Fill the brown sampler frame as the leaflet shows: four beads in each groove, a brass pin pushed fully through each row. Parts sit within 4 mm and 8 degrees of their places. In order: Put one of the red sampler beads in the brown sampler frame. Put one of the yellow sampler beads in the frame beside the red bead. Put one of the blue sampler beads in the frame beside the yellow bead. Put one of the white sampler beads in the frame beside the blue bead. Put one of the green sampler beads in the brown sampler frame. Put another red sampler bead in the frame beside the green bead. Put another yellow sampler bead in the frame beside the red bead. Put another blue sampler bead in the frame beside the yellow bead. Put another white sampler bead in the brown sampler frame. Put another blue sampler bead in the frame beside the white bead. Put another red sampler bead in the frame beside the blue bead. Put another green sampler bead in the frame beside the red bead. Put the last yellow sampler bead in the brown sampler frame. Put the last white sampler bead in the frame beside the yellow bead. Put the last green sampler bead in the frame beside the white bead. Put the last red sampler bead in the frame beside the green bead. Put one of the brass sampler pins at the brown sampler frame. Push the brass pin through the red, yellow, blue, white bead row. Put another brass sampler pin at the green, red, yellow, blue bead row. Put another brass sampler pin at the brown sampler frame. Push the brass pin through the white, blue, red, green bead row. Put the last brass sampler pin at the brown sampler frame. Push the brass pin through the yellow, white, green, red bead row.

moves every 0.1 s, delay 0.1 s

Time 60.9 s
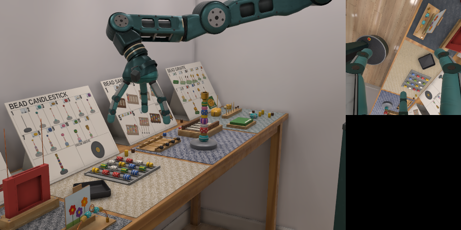C513 R481571545500600500417500556148t500416653i573542653m427542653e529506574

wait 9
Rt500501500i499499500m498501499
Rt500502500i495497501m486508492
Rt500521506i484491505m485509491
Rt500523506i484491504m485508491
Rt500523505i484491503m486508489
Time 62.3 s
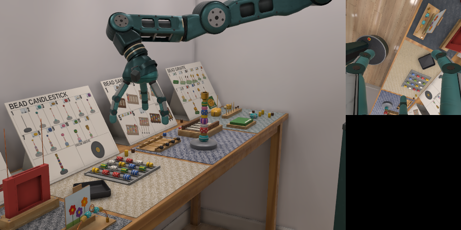C513 R481571545500600500417500556147t500427656i564537655m415549646e529506574

Rt500524503i484491502m488507490
Rt500523501i484491501m490506491
Rt500518500i484491500
Rt500511499i484491499
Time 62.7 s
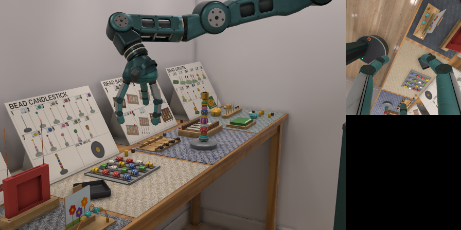C513 R481571545500600500417500556120t500459660i543525658m401557635e529506574

Rt500507498i484491498
Rt500506498i485491497
Rt500506498i488493497
Rt500506498i492495497
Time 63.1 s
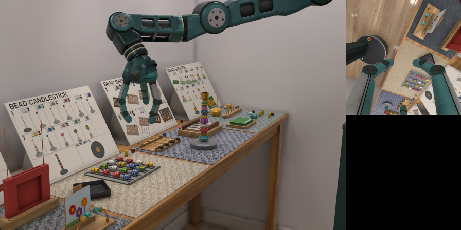C513 R481571545500600500417500556103t500467658i527515655m400557634e529506574

Rt500507497 B501500499
Rt500507496 B507500492
B520500478
R498501503 B534499461
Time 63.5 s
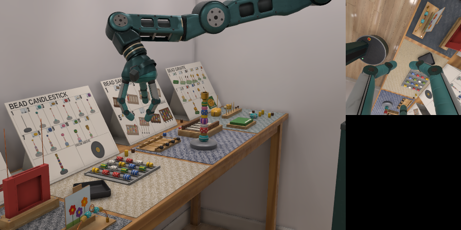C513 R479571547500600500418500557093t500475654i521512653m400557634e528506575

R495502506t500501499 B545498447
B553497438
R497501505 B559496434
B561496433
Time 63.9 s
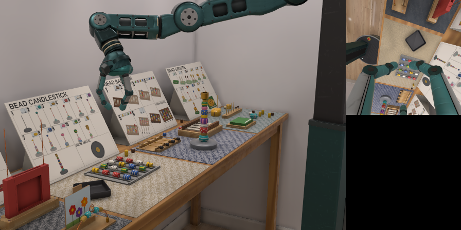C513 R457571586501600500428500570092t500477652i521512653m400558634e513506601

B558497436
B552497442
B543498450
B532499464
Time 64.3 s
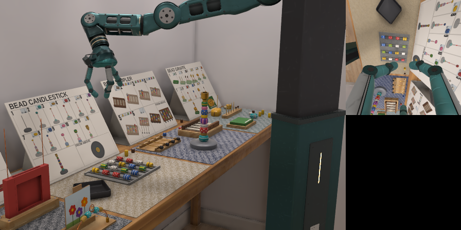C513 R442571633501600499443501582092t500477652i521512653m400558634e498506638

B518499481
R502498495
R503498493
hold
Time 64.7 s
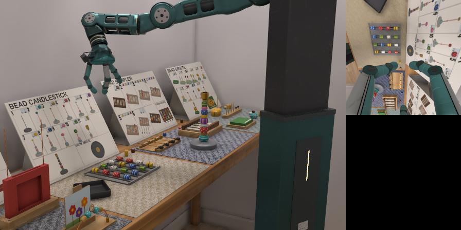C513 R439571645500600499447501585092t500477652i521512653m400558634e495506652

hold
hold
R498501504
hold
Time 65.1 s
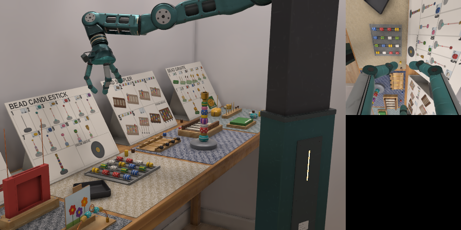C513 R439571645500600500447501585092t500477652i521512653m400558634e495506652

hold
hold
R501501499
R500508501e500508500
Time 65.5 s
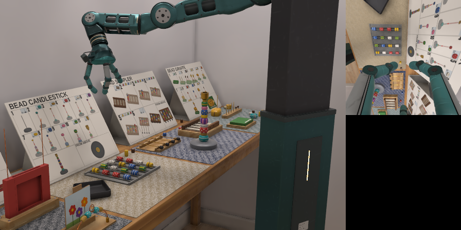C513 R439571645500600500447500585092t500477652i521512653m400558634e495506652

R499516502e500515500
R500519501e500519500
R500514500e500515500
R500507499e500507500
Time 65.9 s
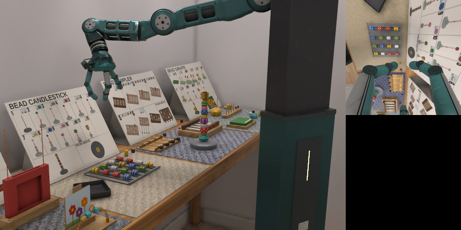C513 R439578645500600500447501585092t500477652i521512653m400558634e495511652

hold
hold
hold
hold
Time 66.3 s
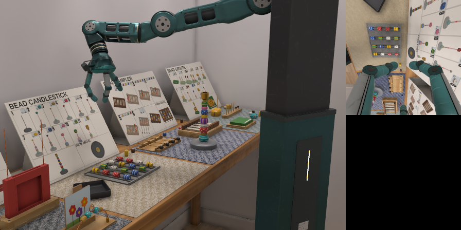C513 R439578645500600500447500585092t500477652i521512653m400558634e495513652

R500505501502504500500
R499509501504508500500
R499514501506512500500
R499517502507515500500
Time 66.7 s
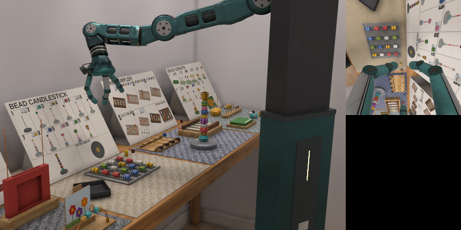C513 R439581645501600504454497589092t500477652i521512653m400558634e495516651

R501519502507516500500
R501518501507516500500
R502517499506517500500
R503516498506518501500
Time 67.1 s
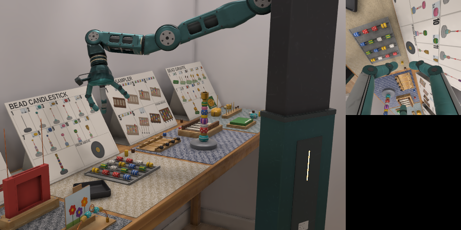C513 R439589646504599514477487596092t500477652i521512653m400558634e498525649

R504516498505517501500
R504515497504517501500
R505514496503518502500
R506514495502518502500
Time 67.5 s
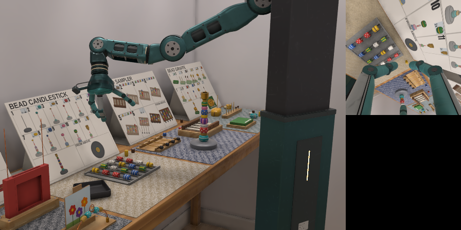C513 R441596645507598520503480598092t500477652i521512653m400558634e503534647

R507514494502518502500
R507513494502518502500
R508513493500518502500
R508512491499518502500
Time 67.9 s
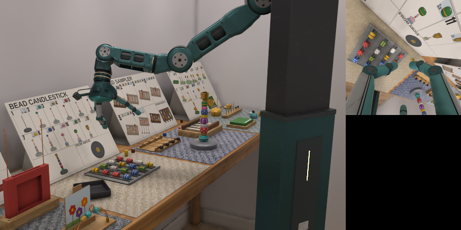C513 R444602643510597520530478593092t500477652i521512653m400558634e509543645

R508511491499517502500
R508510490499517503500
R509509489497518503500
R509509489496518503500
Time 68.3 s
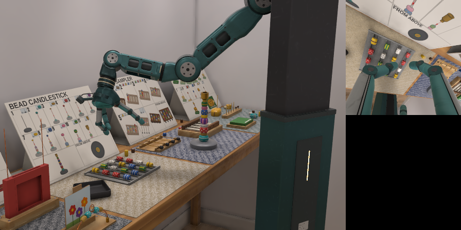C513 R448606638511598515555481582092t500477652i521512653m400558634e515551643

R509508489496517503500
R509507488496516503500
R509506487494516503500
R508505487494516503500
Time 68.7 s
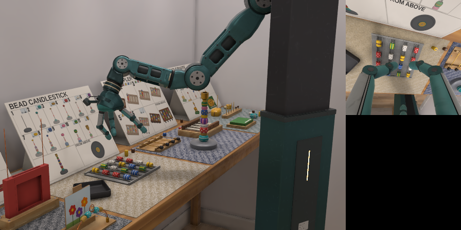C513 R451610633510599505575489566092t500477652i521512653m400558634e523558642

R507503489495513503500
R505501492496509502500
R503501496497505501500
hold
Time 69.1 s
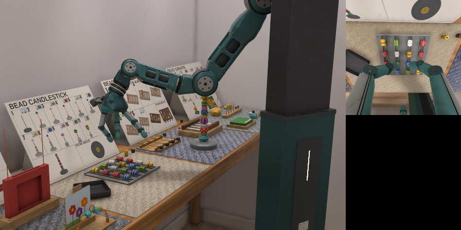C513 R454611628506600497585496552092t500477652i521512653m400558634e530563641

hold
R500500500
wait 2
R501505494
R502511488
